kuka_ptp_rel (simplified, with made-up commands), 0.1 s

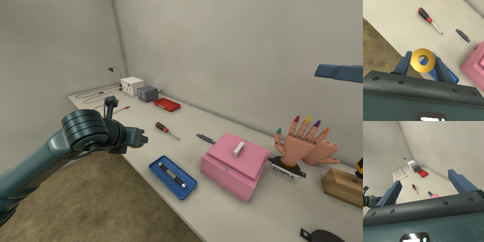R joints 30 52 35 140 -103 82 24, 381 -309 420, 93 36 -7, 36 -93 -8, 110. L joints 54 39 -43 133 -141 101 54, 471 147 185, 71 -12 -69, -15 -99 1, 54. Torso joints 266. Base. Camera 119 -1 475, 85 -1 -53, -1 -100 0

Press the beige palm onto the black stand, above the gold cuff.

R: PTP_REL {A1 0.01, A2 0.01, A3 -0.05, A4 0.00, A5 -0.03, A6 -0.02, A7 0.01}
L: GRIP(44.1)
SET_base({forward -1.1, left -1.4, turn_left 0.35})
